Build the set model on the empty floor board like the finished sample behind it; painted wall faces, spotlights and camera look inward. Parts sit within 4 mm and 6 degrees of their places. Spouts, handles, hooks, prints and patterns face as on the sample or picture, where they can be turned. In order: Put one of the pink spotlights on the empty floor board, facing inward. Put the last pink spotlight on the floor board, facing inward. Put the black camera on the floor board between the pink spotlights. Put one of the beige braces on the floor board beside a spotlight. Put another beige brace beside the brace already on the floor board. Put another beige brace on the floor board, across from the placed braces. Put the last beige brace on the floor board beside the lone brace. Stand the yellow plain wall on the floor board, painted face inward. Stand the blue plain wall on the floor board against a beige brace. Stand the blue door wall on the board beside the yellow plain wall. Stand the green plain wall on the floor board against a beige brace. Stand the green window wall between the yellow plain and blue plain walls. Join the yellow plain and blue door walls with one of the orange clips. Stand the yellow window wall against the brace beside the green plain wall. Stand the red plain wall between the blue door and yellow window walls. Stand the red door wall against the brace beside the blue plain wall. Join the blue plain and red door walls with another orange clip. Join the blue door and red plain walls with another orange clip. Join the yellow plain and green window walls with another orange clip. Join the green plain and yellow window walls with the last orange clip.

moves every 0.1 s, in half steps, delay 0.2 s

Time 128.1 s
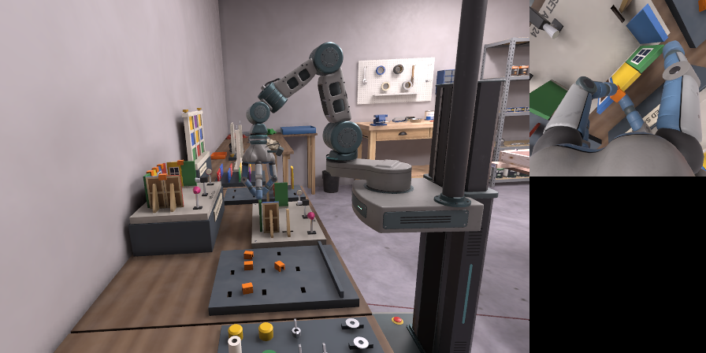C514 R487579493497599483400497497009t500486656i598500656m500514657r403500656e547474514

hold
hold
hold
R503500499t500520488m500469479
Rt500507496m500489494
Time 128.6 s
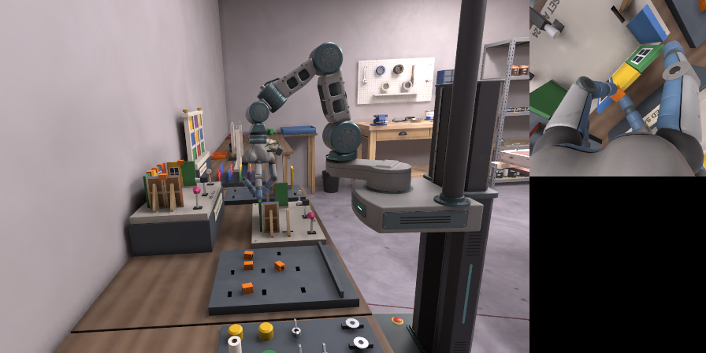C514 R487578493498599483400497497009t500486656i598500656m500514657r403500656e547474514

Rt500499500m500501500
R500498500t500497500m500503500
Rt500495500m500504499
R500496500t500492500i513500493m500508499r487500493
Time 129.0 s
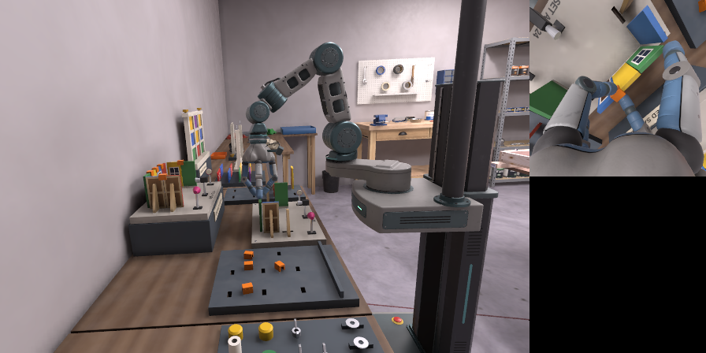C514 R487578493498599484400498497014t500484656i598500656m500517658r403500656e547474514

R502484501t500492501i515500491r482500489
R502472504t500496501i515500491m500505500r480500488
R509470526t500499501i509500493m500501501r484500488
R517474550503500499500i507500495
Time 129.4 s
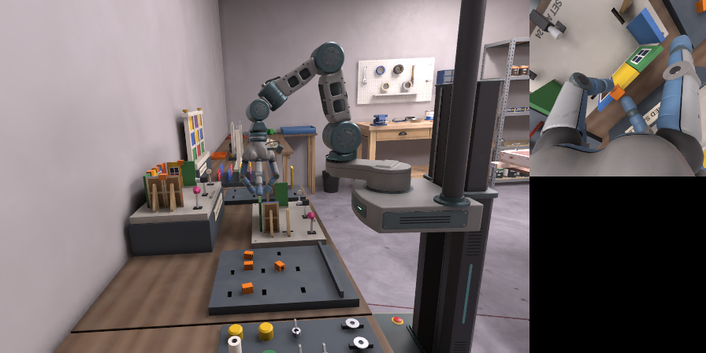C514 R488575493498599483400498497029t500476657i611500649m500524657r388500647e549473514

R528482577i506500495r494500494
R536488591506500499500i506500495
R540492599506500499500i505500495
R540496599506500499500i505500495
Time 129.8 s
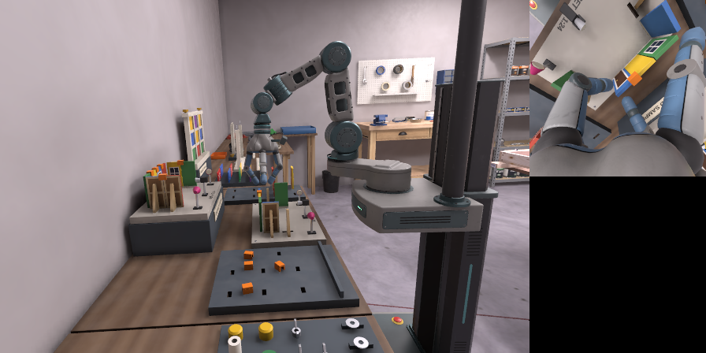C514 R492571505498599485400497497028t500476657i618500644m500523658r378500640e555473518

R541498601507500497500i504500496r499500499
R539500600507500497500
R537500599507500500500
R539500600507500500500
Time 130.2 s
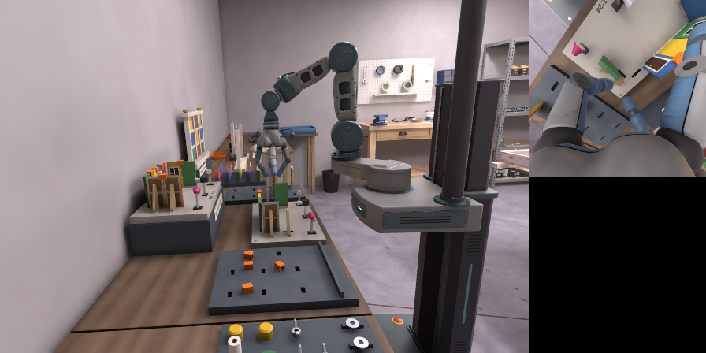C514 R500570526499599489400498497028t500476657i623500639m500523658r377500639e563472524

R539502600507500497500
R539502600507500497500
R539504600508500498500
R539504600507500500500
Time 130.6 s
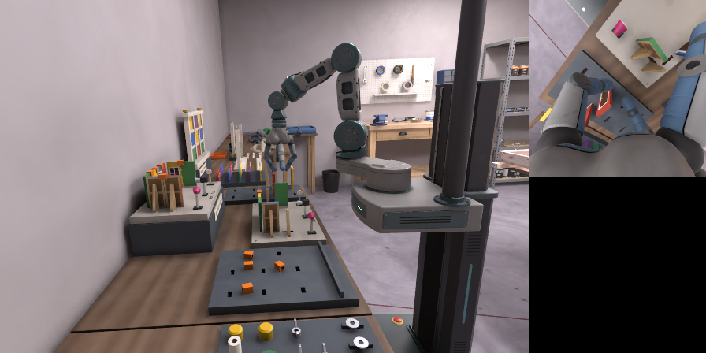C514 R509571550500600493400499496028t500476657i624500638m500523658r376500638e569472530

R540504599507502500500
R537506599507502500500
R536510594506500499500
R533512587506500499500
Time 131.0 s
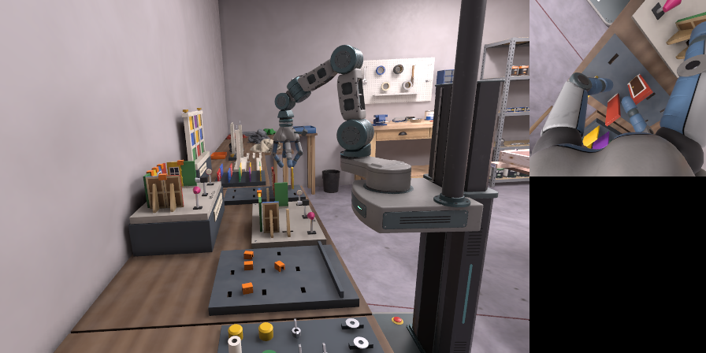C514 R518572572500600498400499497028t500476657i624500638m500523658r376500638e570473536

R524516562
R514518536
R506512513
hold
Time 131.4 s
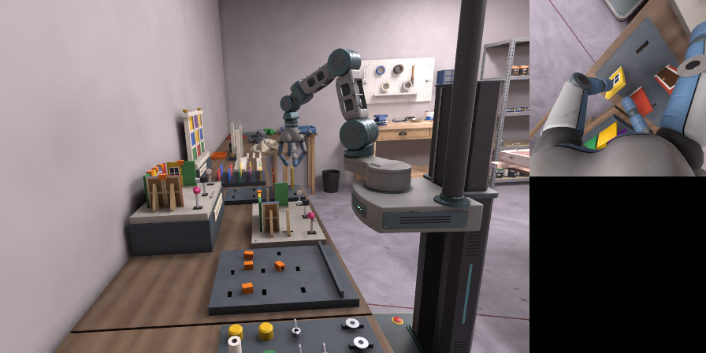C514 R523575586500600500400500496028t500476657i624500638m500523658r376500638e569474543

R500500500
hold
hold
R496510499t500505500m500494500e499504509
R494518498500498500500
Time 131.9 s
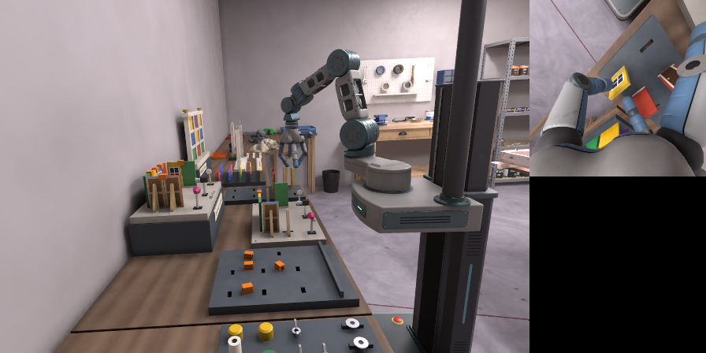C514 R523575586500600500400500497028t500476657i624500638m500523658r376500638e569475543

R496522499m500494500
R498520499t500505500m500494499
R498512499t500505500m500494499
R500506500m500494500
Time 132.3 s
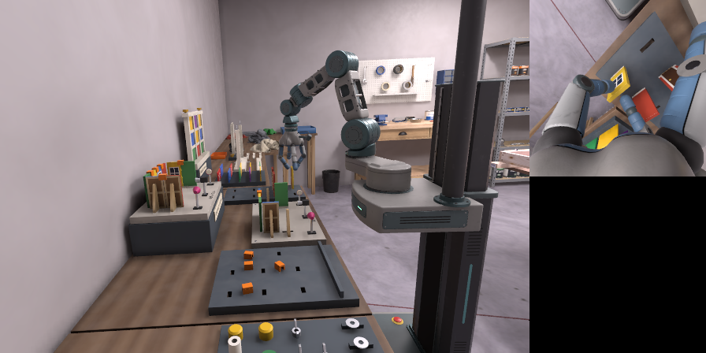C514 R522579586500600500400500496019t500481657i624500638m500518658r376500638e568475545

Rt500505500
Rt500505500m500496500
R500500500t500505500m500495500
R500498500t500505497i499500501m500490495
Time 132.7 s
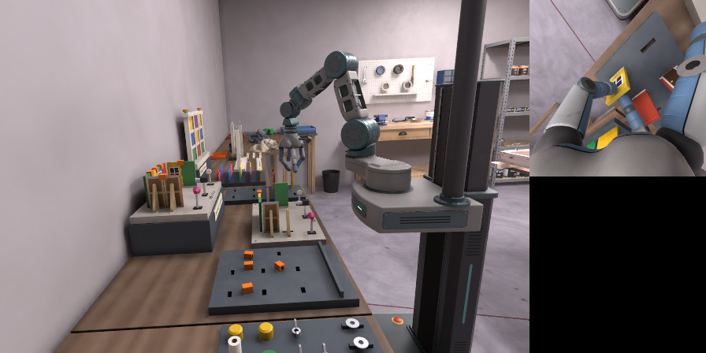C514 R522580586500600500400500496007t500487658i624500638m500512658r376500638e567476546

R500488500t500514490i496500504m500475483r503500503
R500474500t500523482i494500505m500463469r506500505
R498448496500504500500t500525481i493500506m500462467r507500506
R495428489500512500500t500525483i493500505m500463469r507500506
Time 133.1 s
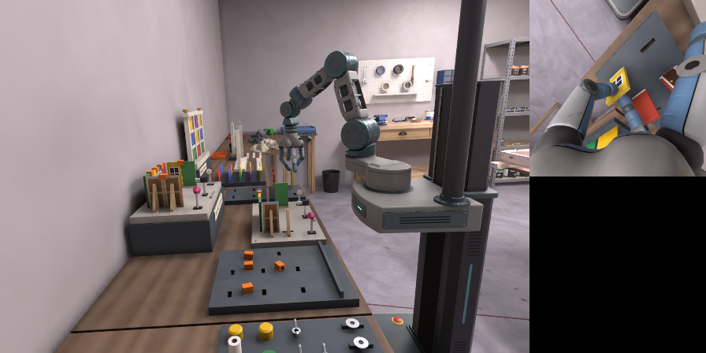C514 R522579586500600500400500496003t500488657i623500639m500510658r376500639e568475545

R487416470500530500500i493500505r507500505
R477416448500548500500i493500505r507500505
R467432427498558499500i493500505r507500505
R461450411498562499500i493500505r507500505
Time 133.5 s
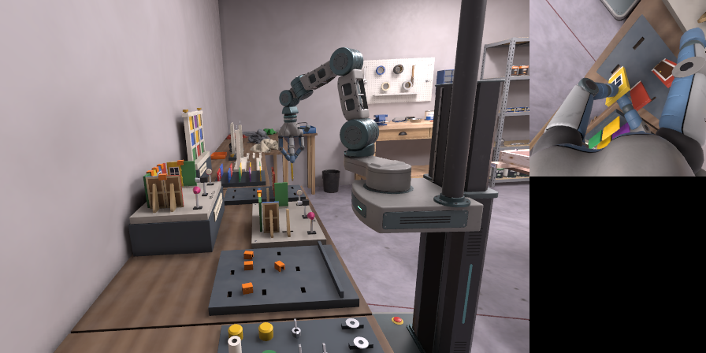C514 R520563582500600501401499511001t500489656i614500646m500509657r386500646e573473536

R457464402498564499500i493500504r507500505
R457470399500564500500i493500504r505500503
R454472400500562500500i492500504r501500501e494500462
R456472401498562499500i492500504r497500498
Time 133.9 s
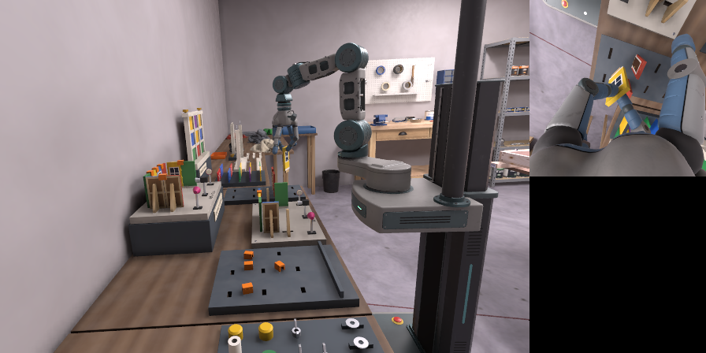C514 R512553563500600501416500554001t500489656i606500651m500509657r393500652e573472525

R456472401498564499500
R457474399500564500500
R455478398499562502500
R457486402499560502500
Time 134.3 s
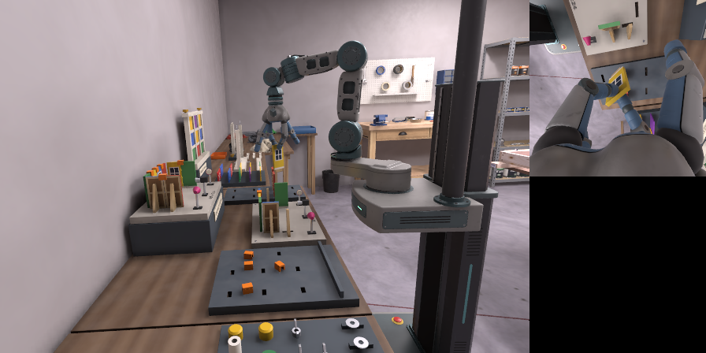C514 R503547542501600501449499586001t500489656i598500655m500509657r392500651e570472517

R461510414500554500500
R468538428500542500500
R480570458499524502500
R494592484497510501500
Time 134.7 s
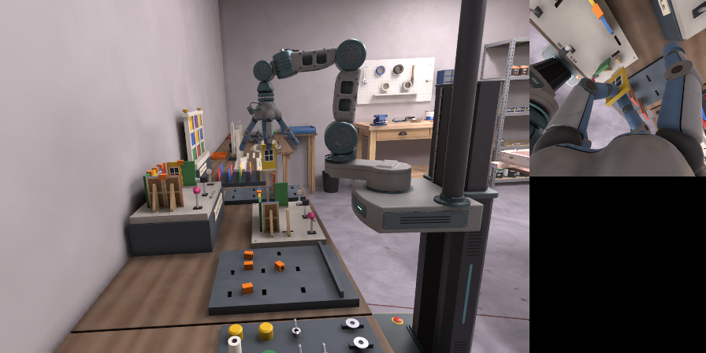C514 R495547522501600501488499599001t500489656i598500656m500509657r391500651e564472510

R501602498
R502600501e463500512
R502578501501500503500e468500512
R501552503e478500507
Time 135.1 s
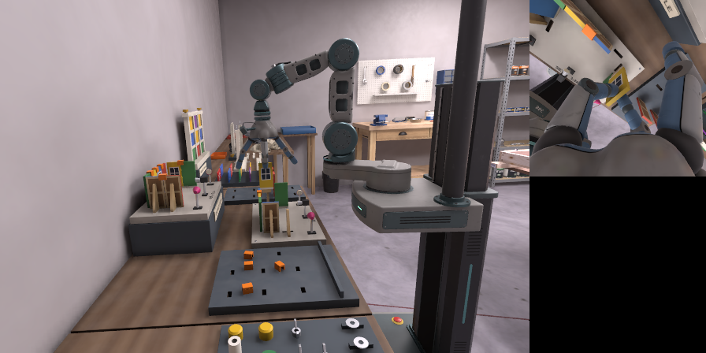C514 R493566518501600500496500600001t500489656i598500656m500509657r391500650e557472511

R501524503
R500508500
R500500500500500500500
hold
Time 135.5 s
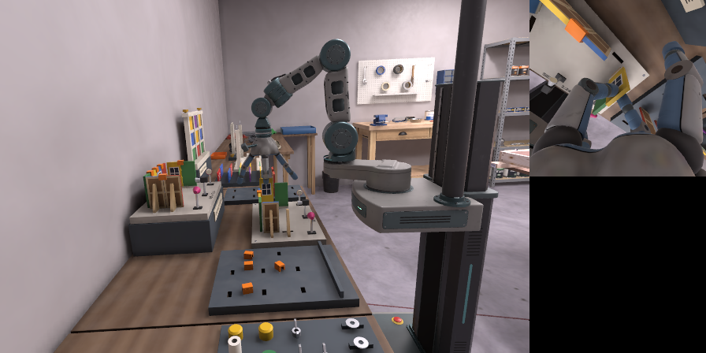C514 R493576518501600501496500600001t500489656i598500656m500509657r391500650e553472511

hold
R502500504
R504502508503500499500
R506504509504500501500
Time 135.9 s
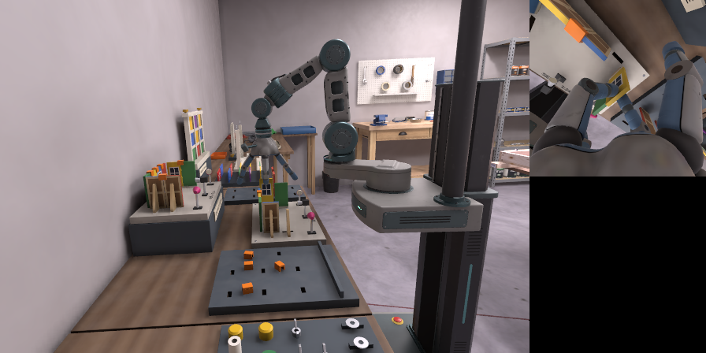C514 R493576518501600501496499600001t500489656i598500656m500509657r391500650e553472511

R504504505
R503506502
R503510502
R502512501t500524484m500463468
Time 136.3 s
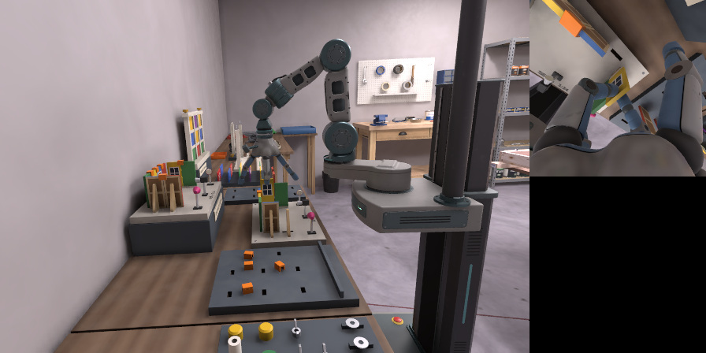C514 R494577520500600502496498600001t500489656i598500656m500509657r391500650e554472511

R500512500
R500512500
R500512500
R500512500
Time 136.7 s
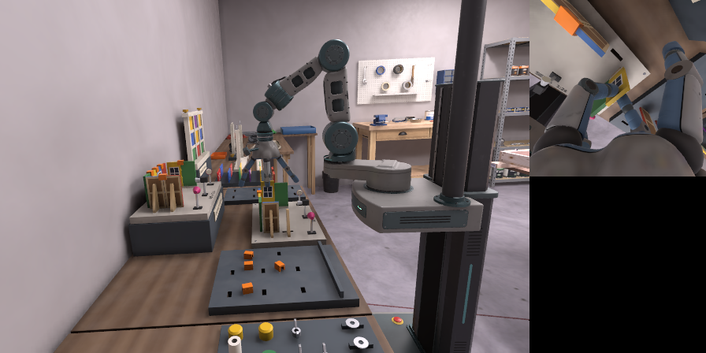C514 R494579520500600502496498600001t500489656i598500656m500509657r391500650e553472512

R500514500
R500514500
R500514500
R500516500
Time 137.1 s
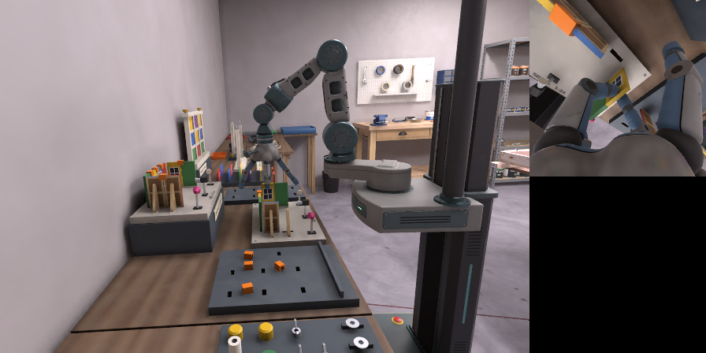C514 R494581520500600502496498600001t500489656i598500656m500509656r391500650e551472512

R497500501
R500500500
hold
hold
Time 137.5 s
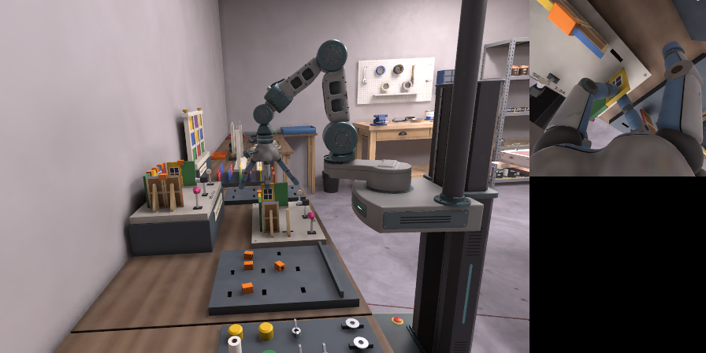C514 R494581520500600502496498600001t500489656i598500656m500509656r391500650e551472512

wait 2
Rm500465471
R500500500t500512493m500481488
Rt500499500m500501500
R500498500t500497500m500502500
Rt500496500m500504500
Rt500490500i509500496m500512499r495500496
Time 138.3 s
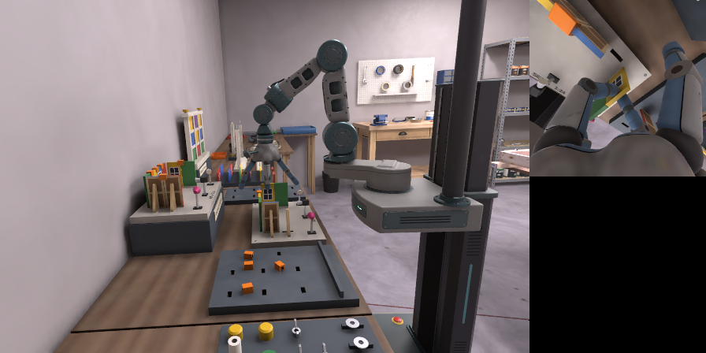C514 R494581520500600502496498600004t500488656i598500656m500511657r391500650e551472512

R500496500t500489501i517500490m500513500r490500492
R500484500t500493501i518500489m500510500r490500492
R500468500500498500500i514500490m500504501r491500492
R501450510502488501500t500500501i512500491
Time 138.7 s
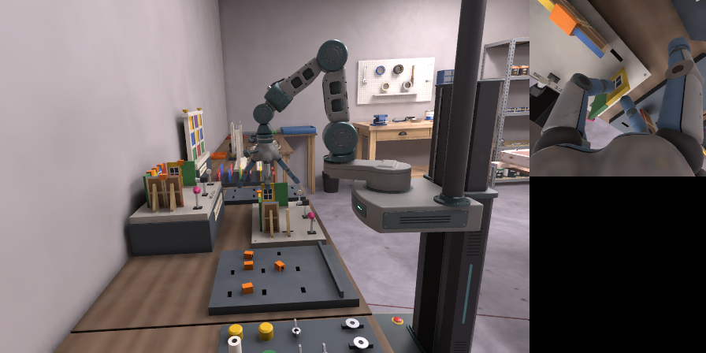C514 R494580520500600502496498600025t500477656i608500651m500521657r386500646e552472512

R502438526501478503500i509500493r495500495
R507446548498462506500
R508460568496448507500i503500497
R509478580494442508500
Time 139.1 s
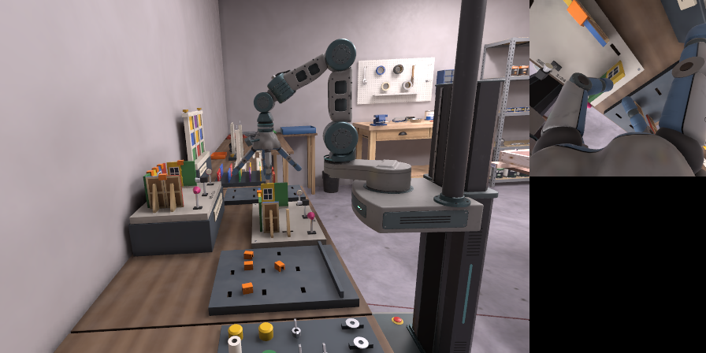C514 R495568525497600502480497598028t500476658i623500639m500523657r378500640e561472513

R508490585494442508500r499500499
R507500587494442508500
R507506587493440507500
R507510587493440507500
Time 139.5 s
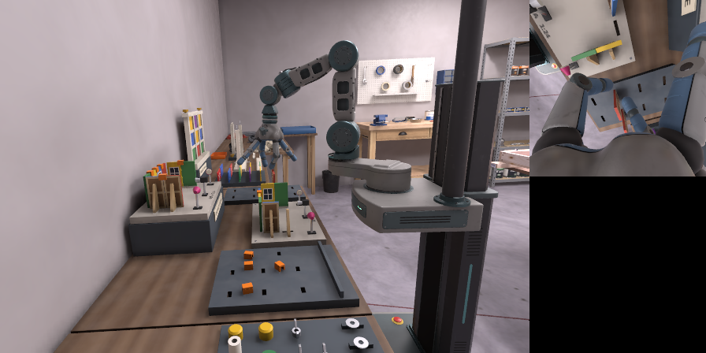C514 R496565540492600497445498584028t500477658i624500638m500523657r377500639e564472520

R508512585493442507500
R508512585492442504500
R508514585491440503500
R506516585491442503500
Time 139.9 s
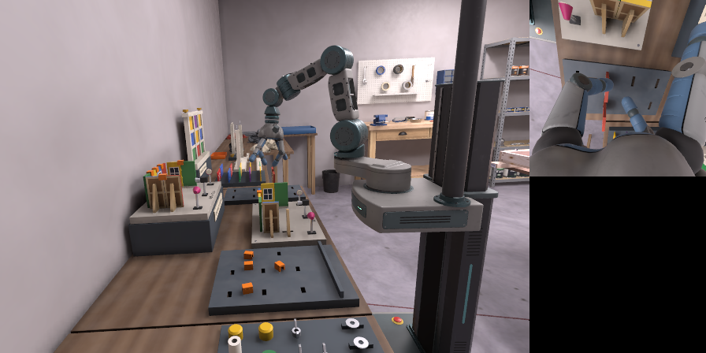C514 R497567558491599487415499553028t500477658i624500638m500523657r376500638e561473532

R507518584492442502500
R506522581492448502500
R506524574493458500500
R505526554496474499500
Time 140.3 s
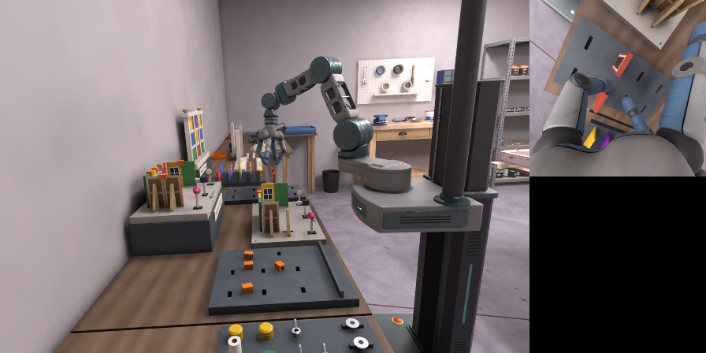C514 R499570576497597477401500512028t500477658i624500638m500523657r376500638e554479549

R502524530
R499514512502498501500
hold
hold
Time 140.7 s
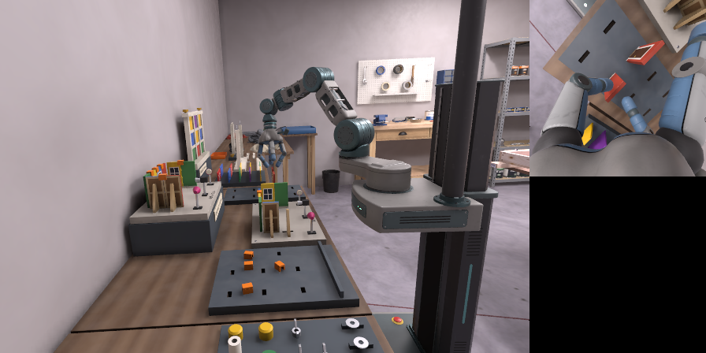C514 R500576586502596474400500495028t500477658i624500638m500523657r376500638e549487560

hold
hold
R501510498t500505500m500495500
R501518498498502499500
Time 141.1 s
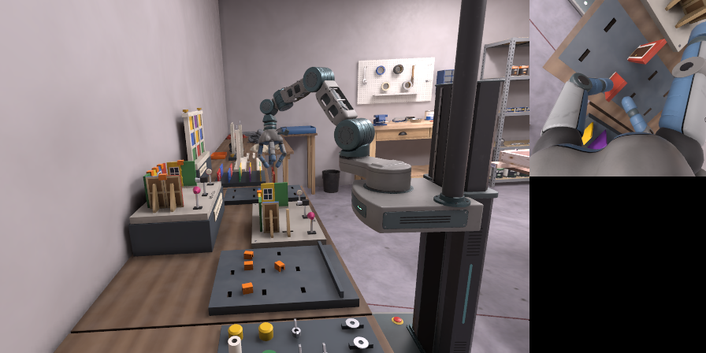C514 R500576586501597475400500495028t500477658i624500638m500523657r376500638e549487560

R500522500t500505500m500495500
R500518500t500506500m500495500
R500512500t500505500m500495500
R500506500t500506500m500495500
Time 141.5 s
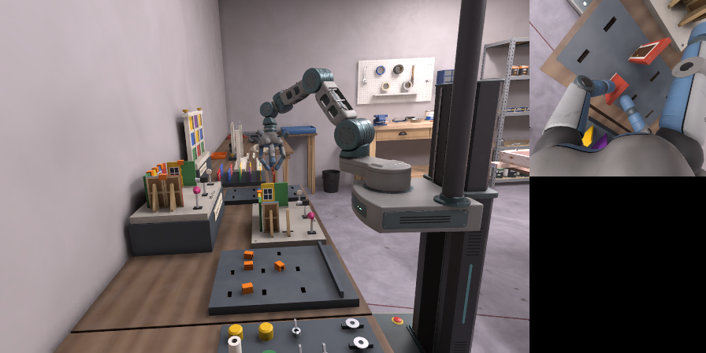C514 R500579586501596474400500496018t500482658i624500638m500519657r376500638e548488561

Rt500506500m500495500
Rt500506500m500495500
Rt500506500m500495500
R501498498t500506496m500491495
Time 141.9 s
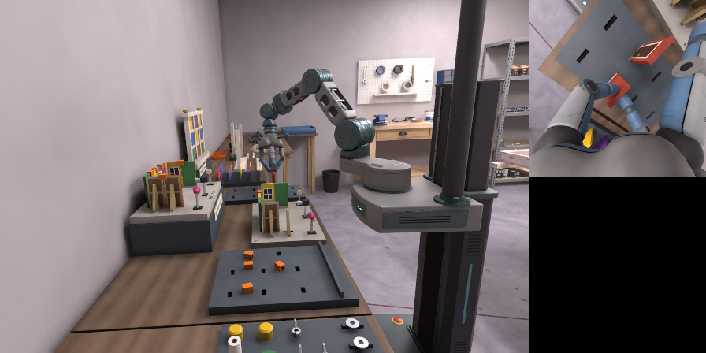C514 R500580586501596474400500496006t500488658i624500638m500514658r376500638e548488561

R501488498t500515489i497500503m500475483r503500503
R498476499t500524481i494500505m500462469r506500505
R494464494t500526481i493500506m500462468r507500506
R488460485i493500506r507500506
